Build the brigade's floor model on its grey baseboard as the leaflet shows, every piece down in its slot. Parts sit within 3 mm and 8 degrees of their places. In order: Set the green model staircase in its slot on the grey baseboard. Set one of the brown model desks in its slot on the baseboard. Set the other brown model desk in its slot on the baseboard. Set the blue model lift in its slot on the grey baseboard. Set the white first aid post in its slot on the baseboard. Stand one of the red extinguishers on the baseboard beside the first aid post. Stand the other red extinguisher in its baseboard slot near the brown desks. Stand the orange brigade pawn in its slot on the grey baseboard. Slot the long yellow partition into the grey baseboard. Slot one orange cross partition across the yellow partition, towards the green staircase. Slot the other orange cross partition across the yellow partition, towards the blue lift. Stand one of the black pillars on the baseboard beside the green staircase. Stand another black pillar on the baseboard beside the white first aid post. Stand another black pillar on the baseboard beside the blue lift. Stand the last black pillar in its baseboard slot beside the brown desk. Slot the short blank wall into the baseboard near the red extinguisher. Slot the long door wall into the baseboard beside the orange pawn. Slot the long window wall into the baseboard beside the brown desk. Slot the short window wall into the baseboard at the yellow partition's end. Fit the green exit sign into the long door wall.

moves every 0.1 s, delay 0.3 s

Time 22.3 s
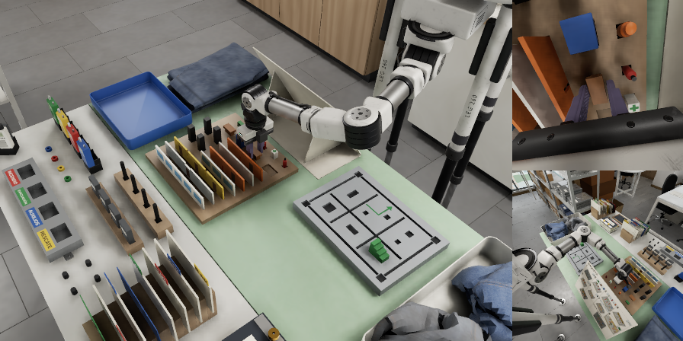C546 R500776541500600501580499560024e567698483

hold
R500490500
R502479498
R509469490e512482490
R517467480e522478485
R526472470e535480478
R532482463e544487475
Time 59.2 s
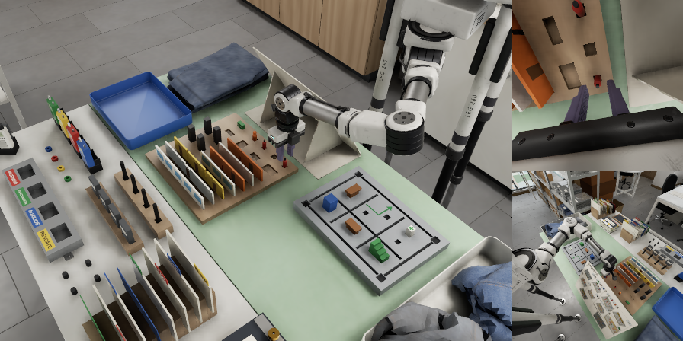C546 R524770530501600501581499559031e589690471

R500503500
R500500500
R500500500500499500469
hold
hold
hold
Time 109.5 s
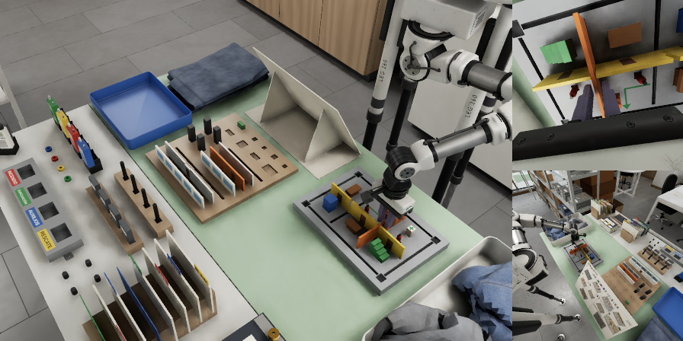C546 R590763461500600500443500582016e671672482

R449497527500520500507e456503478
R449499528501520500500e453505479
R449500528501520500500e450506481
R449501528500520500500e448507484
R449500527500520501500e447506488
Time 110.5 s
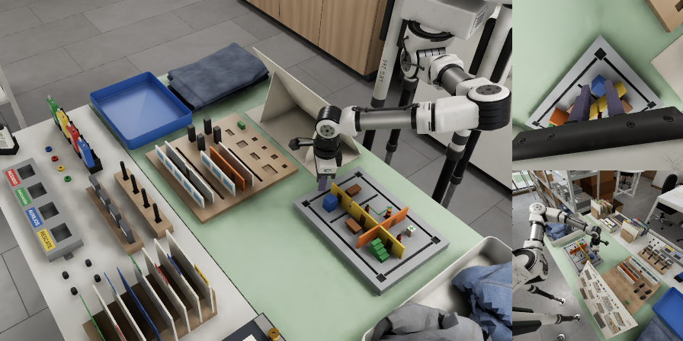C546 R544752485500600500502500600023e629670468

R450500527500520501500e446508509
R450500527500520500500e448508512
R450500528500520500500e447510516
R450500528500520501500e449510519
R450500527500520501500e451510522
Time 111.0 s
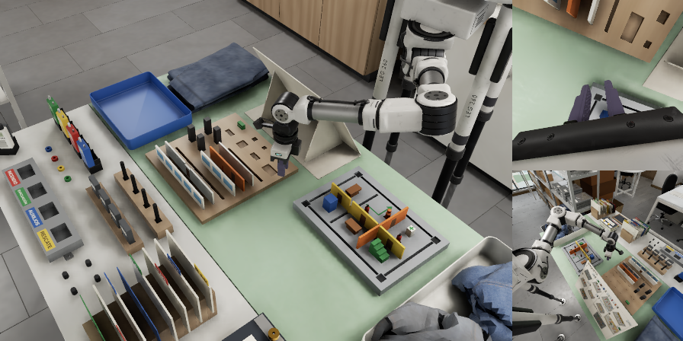C546 R518752500500600500537499593023e600674469

R451503527500520501500e452512525
R453506526500519501500e455512527
R460512521500516501500e463512525
R469516516500511501500
R482518509500507501500
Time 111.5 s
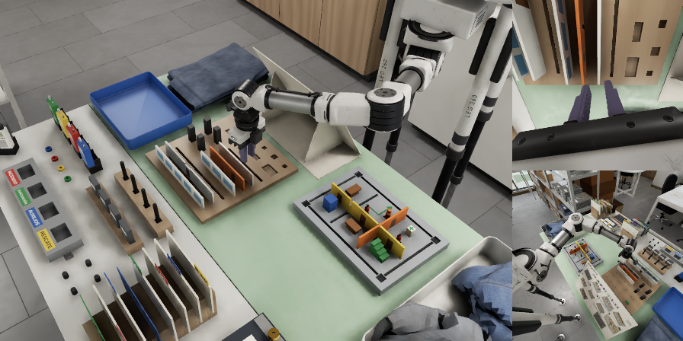C546 R492752514501600501568499574023e574679480

R491516504500504500500
R497510500
hold
hold
hold
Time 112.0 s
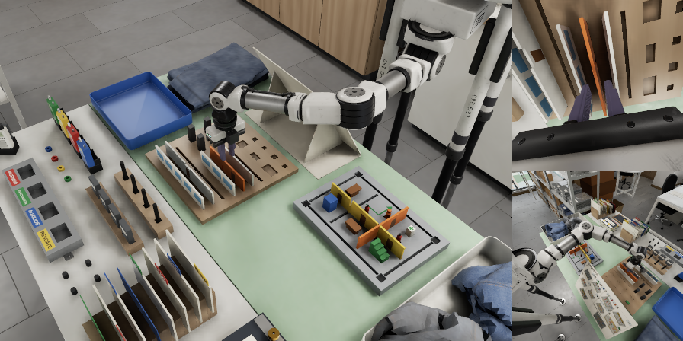C546 R478760521501600501581499559023e561686489

R500500500
R500502500
R500510500
R500519501
R500525501499500500500
R500526500e498511502
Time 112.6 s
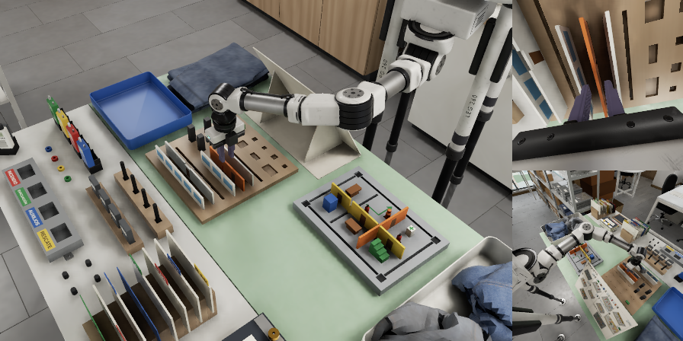C546 R478761521501600501581499559023e560687489

R500521499e497508502
R500516500e499505501
R500508500e499504499
R500503500
hold
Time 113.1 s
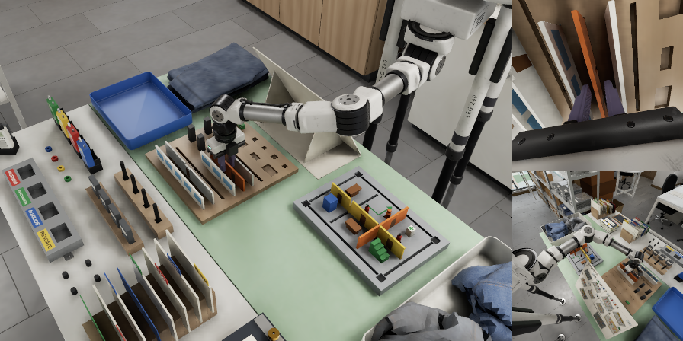C546 R478773521501600500581499559023e559692490

R500500500500500500477
R500500500
hold
hold
hold
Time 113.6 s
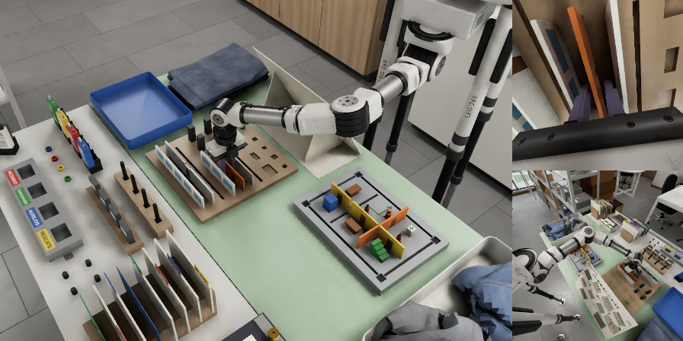C546 R478775521501600500581499559023e559693490

hold
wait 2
R500489500
R500476500
R500461500e505477497
R503453500500498500500
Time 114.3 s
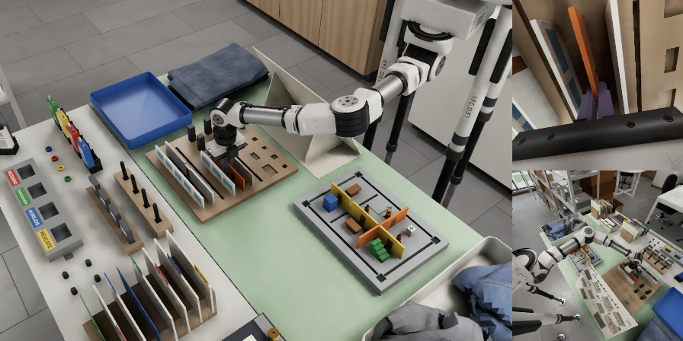C546 R478775521501600500581499559005e559693490

R515455495500492500500
R528466490501486500500
R537478484501482500500e535481476
R541489483500480499500e537484477
R543496483500480499500e538485479
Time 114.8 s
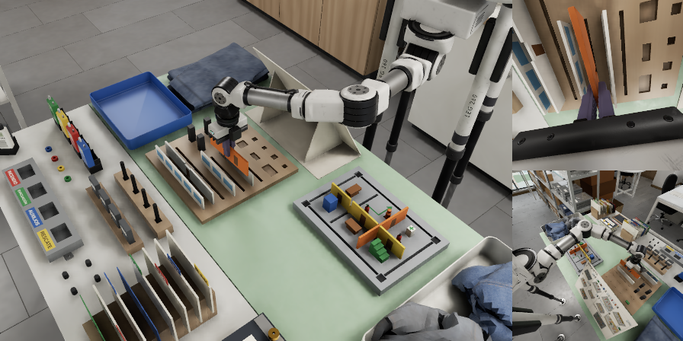C546 R482755520500600500576500565005e562683487

R543498483500480499500
R543500483501480499500
R543500483501480500500
R543500483500480500500e542489487
R542500483500480499500e541488490
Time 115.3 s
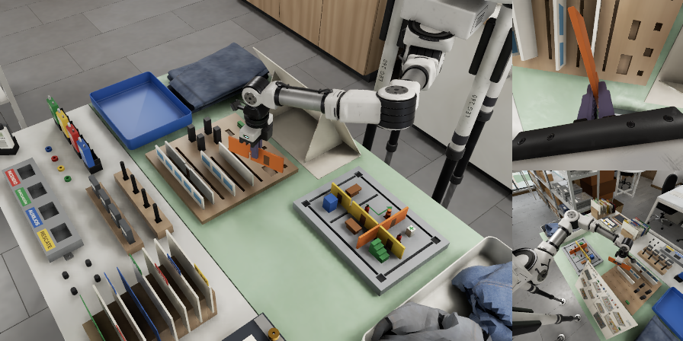C546 R503750511500600500549500587005e582675476

R542500483500480499500e541490492
R542500483500480500500e544492493
R543500482500480500500e545491496
R543500482500480499500e545492498
R543500483500481499500e546494500
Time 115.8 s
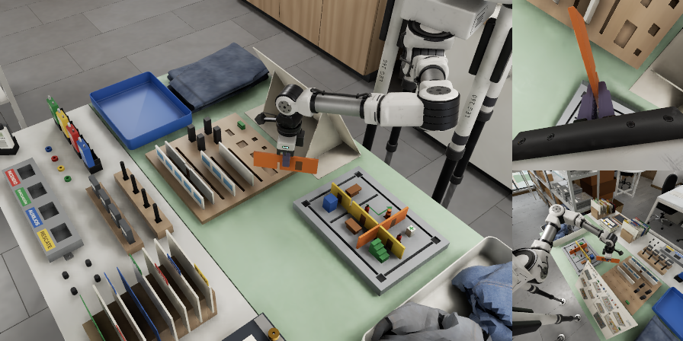C546 R525750503500600500515500599005e604671469

R542500483500481500500e547492503
R543500483500480500500e548492506
R543500483500480499500e547493508
R543500483501480499500e548503509
R542501483501481500500e550512510
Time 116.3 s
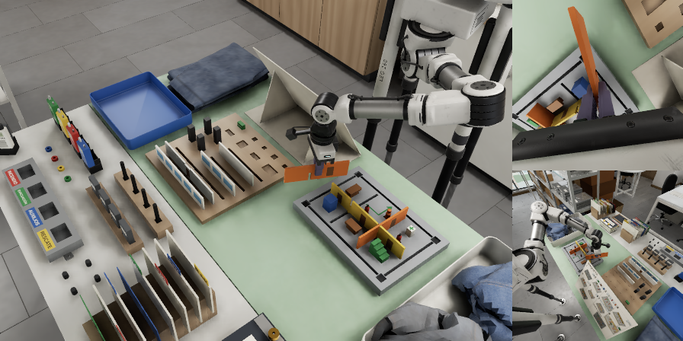C546 R547750494500600500479500598005e628667469

R539501484500483500500e547510512
R535502485499486500500e538503514
R525506490500491499500
R514510494500496499500
R505508498
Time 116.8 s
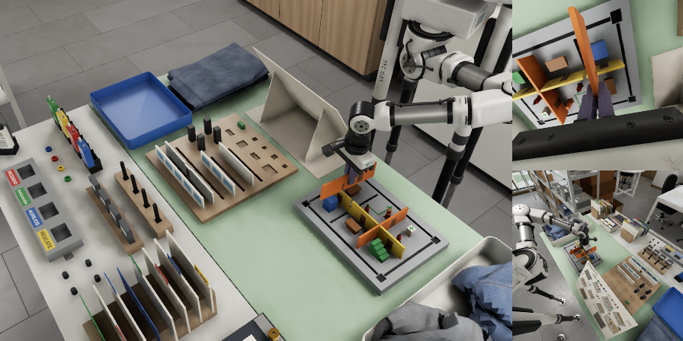C546 R569750486500600500448500586005e653668474

hold
hold
hold
R501503499
R502507499
R502512500
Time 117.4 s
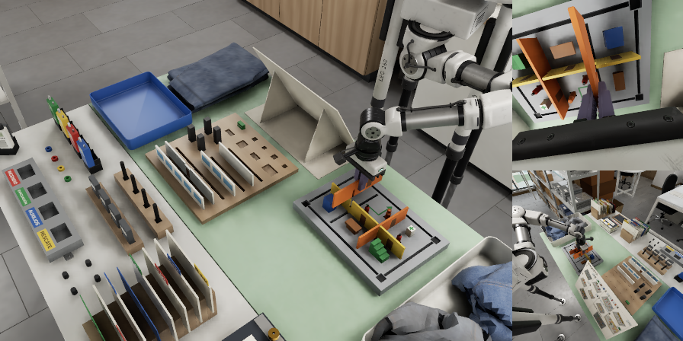C546 R574753484501600500443500582005e660670476

R501516500
R500519500
R499519500
R500517500501500499500e494507496
R500515500e493506496
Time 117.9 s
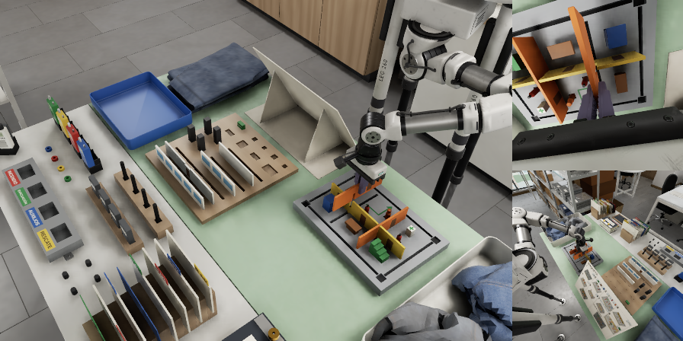C546 R575757484501600500443500582005e660672476

R500513499501500498500e494505496
R500511500
R500509500
R501506500
R500504499
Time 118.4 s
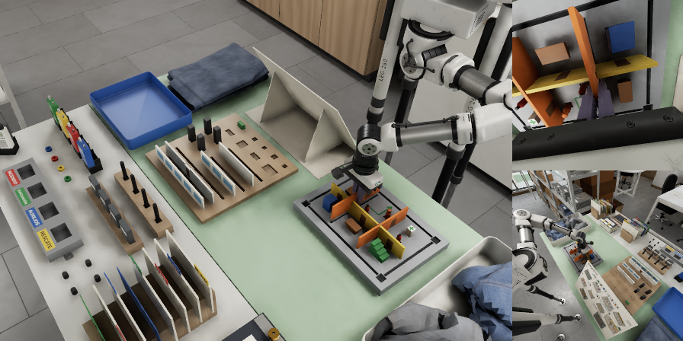C546 R575766483502600502443500582005e657676473

R499503499
R499504499500500501500
R500505500499499502500
R501505500
R501504500499500501500
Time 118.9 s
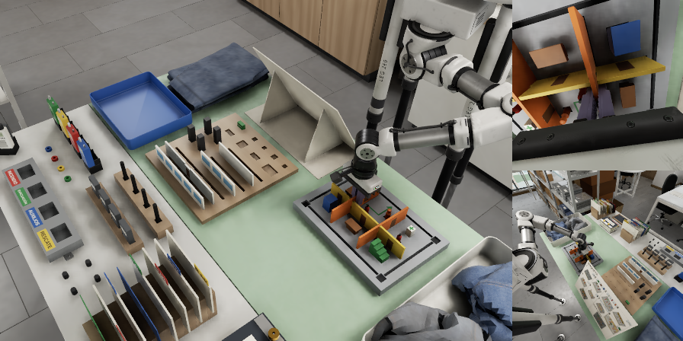C546 R574769483503600502444500583005e656679473

hold
hold
R501501500499500500511
hold
hold
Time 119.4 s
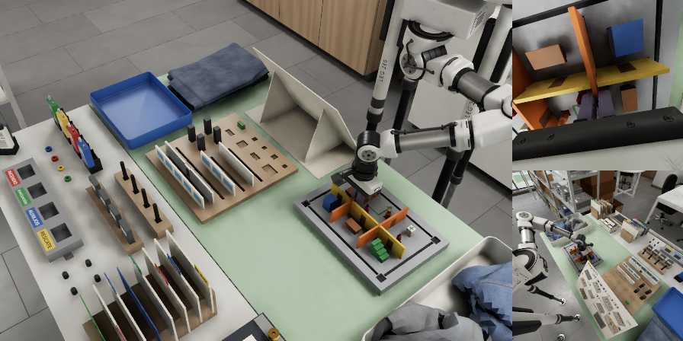C546 R574771483500600501443499582005e658680473

R500501500500500500500
hold
hold
hold
hold
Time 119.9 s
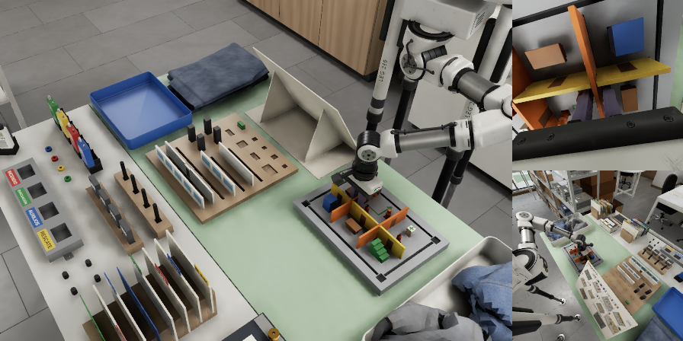C546 R575771483500600500443500582016e658680473

hold
hold
R500498500
R500489500
R500478500
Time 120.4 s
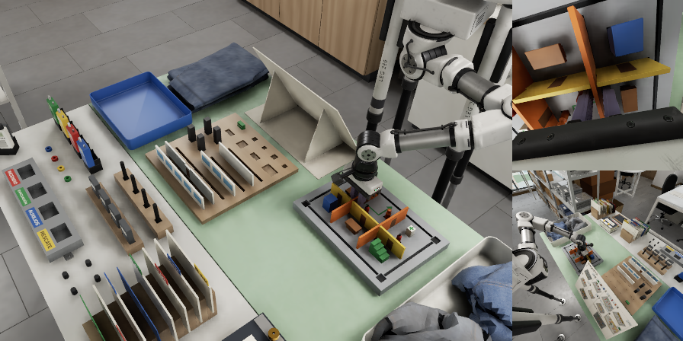C546 R574771483500600500443500582016e658680473

R498464501500501500500e503477506
R493457505500503500500e499474505
R478464513500507500500e481480497
R461478522501512500500e460491487
R451490527501516500500
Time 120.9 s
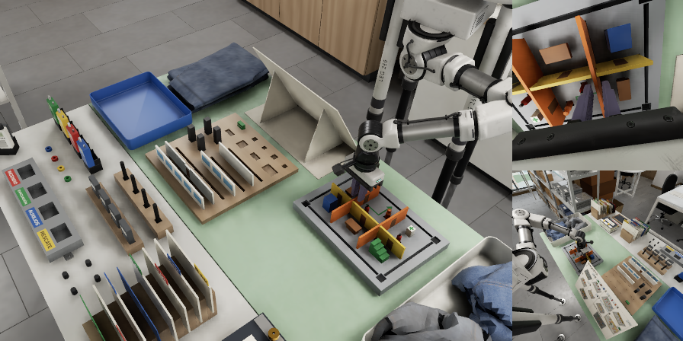C546 R574760484500600500444500583016e659675474

R450496528500518500521
R450499529500519500500e440506487
R450500529500519500500e438505492
R449501529500519500500e439505496
R450501528500519501500e440507501
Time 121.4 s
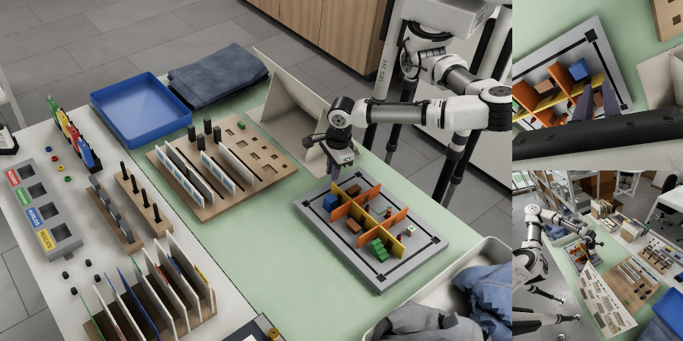C546 R553752495500600500466500594016e639671469

R450500528500519501500e444506504
R451500528500518501500e445508508
R450500529500518500500e444509512
R450500529500519500500e445508516
R450499528500519501500e448508519
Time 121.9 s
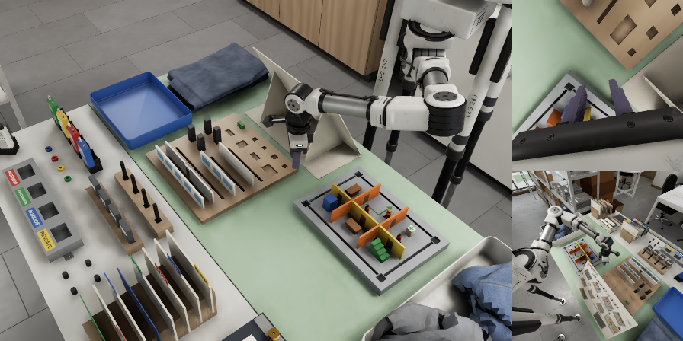C546 R527752510500600500500500600037e608674468

R451500528500518501500e451508522
R451500528500518501500e451509526
R450500528500519501500e453508529
R450499528500519501500e456509531
R451500528500519501500e458509534
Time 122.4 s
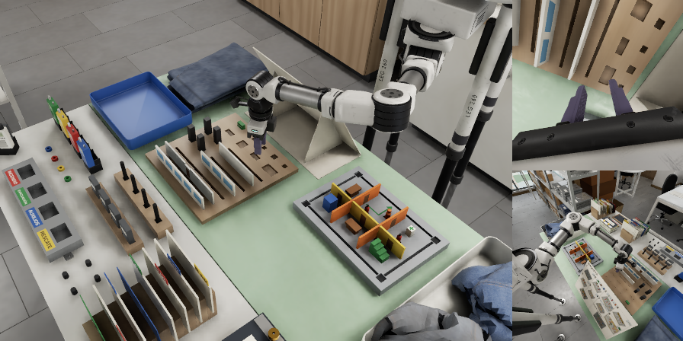C546 R502752524501600500533499595037e579678476

R451500528500518501500e459509538
R450500528500518501500e462509541
R452503527500518501500e462512545
R455506525500517501500e467511546
R462512520499514501500
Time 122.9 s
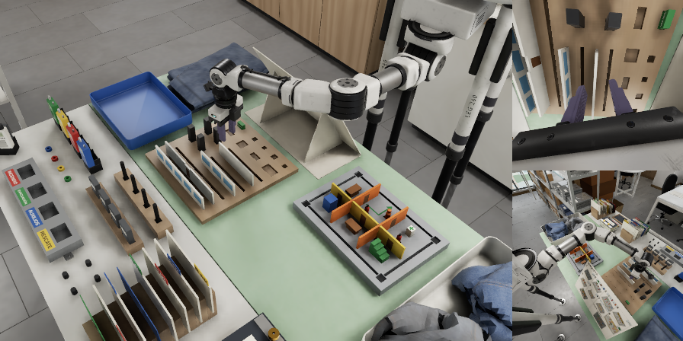C546 R476752538501600501562499578037e556683494

R471516515499510501500
R482517509500506501500
R491516503
R497509500500501501500
R499504500
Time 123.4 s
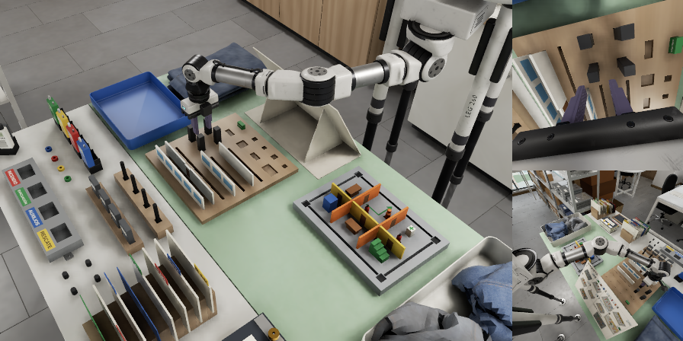C546 R456758550501600500580499560037e540689516

hold
hold
R500511499
R500522499500499499500
R500525499
R500520500
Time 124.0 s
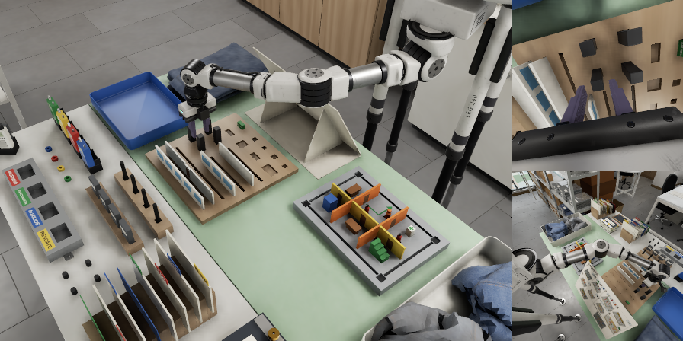C546 R455761550500600500581500559037e539692519

R500511500e499502502
R500504500
hold
R500500500500500500463
hold
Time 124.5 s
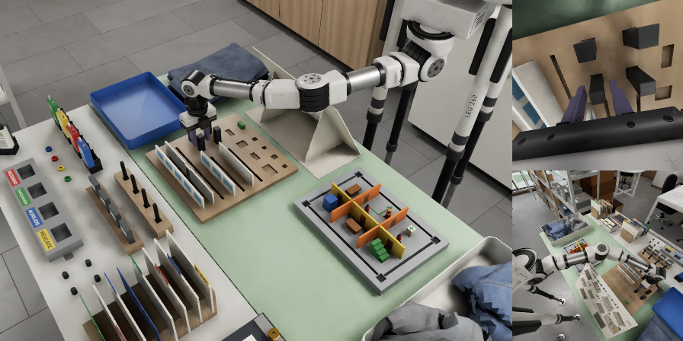C546 R455771550501600501580499560037e538697520

hold
hold
hold
hold
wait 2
R501488500
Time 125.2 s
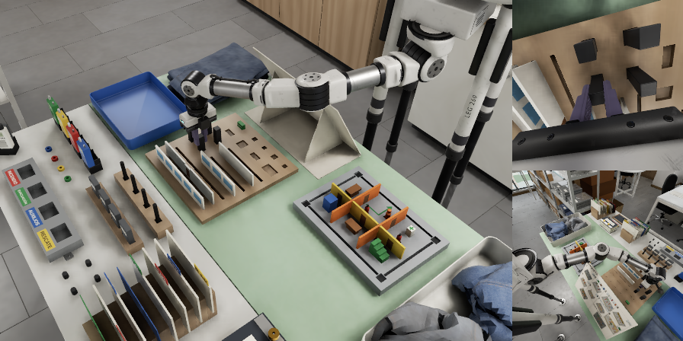C546 R455771550501600500580499560019e538697521

R502475499
R507463492
R514460485
R524466473e521478462
R533477464e528479455
R538488458e534485452
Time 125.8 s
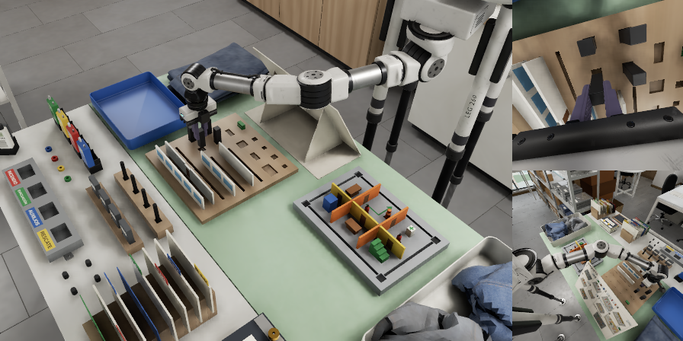C546 R456762549501600500580499560019e539693517

R539494456500501499500e538493454
R540498456e539493458
R540500457e542494461
R541500457e543497464
R541501457e543498468
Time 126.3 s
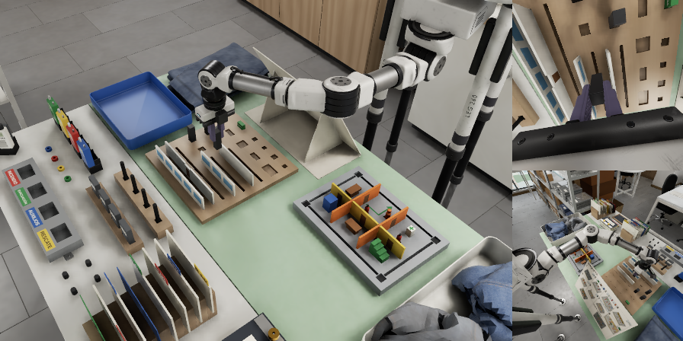C546 R472751531500600500580500559019e554684495

R540501457e546496471
R540500457500501500500e545496475
R541500458e548497477
R541500458e546498481
R541500458e547497484
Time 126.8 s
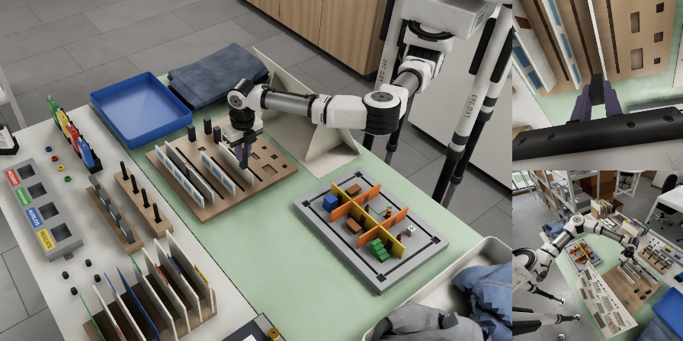C546 R493751509500600500581499559019e577682477

R541500457e547497487
R542500458e547498490
R542500459e545498493
R542500459e546500495
R542500458e543499498
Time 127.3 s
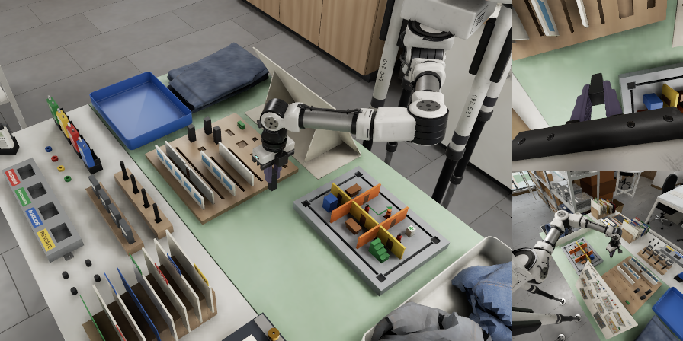C546 R515751487500600501581500558019e602680468

R542500459e543500500
R542500459e541500502
R542499460500501500500e540499504
R543500460e537501505
R543500459e535502506
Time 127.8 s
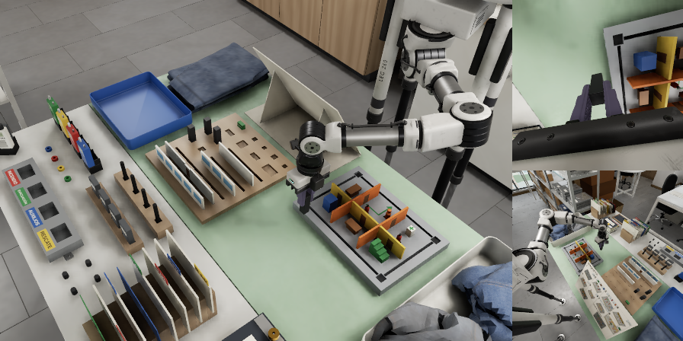C546 R537751466500600501581500558019e626680466

R543500459e532502507
R544500460e530502508
R543501461e527503508
R542504462e523505507
R540509464e519507506
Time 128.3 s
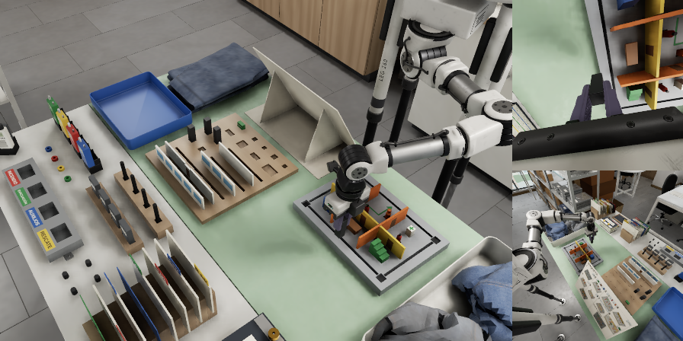C546 R559751445499600501582500558019e645680468

R533515471e513508504
R524519479
R513519488
R506517494
R501510498
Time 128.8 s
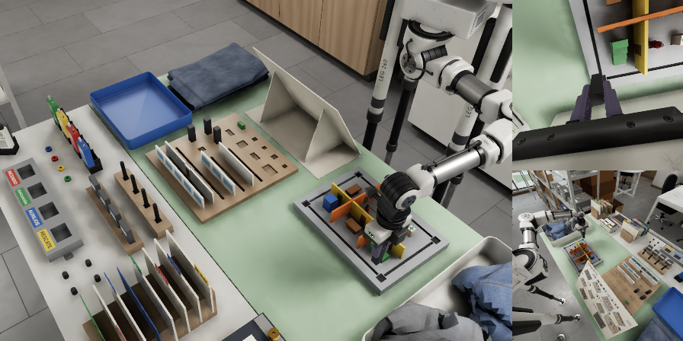C546 R579754427499600501582500558019e656683472

hold
hold
hold
R500506500500501500500
R500512501
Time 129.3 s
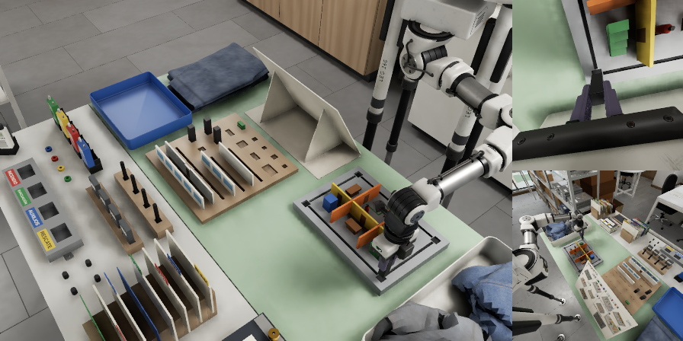C546 R583761423499600501582500558019e657687472

R499513501
R499509500499500500500
R500506500
R500505500
R500505500
R500505500e498500499
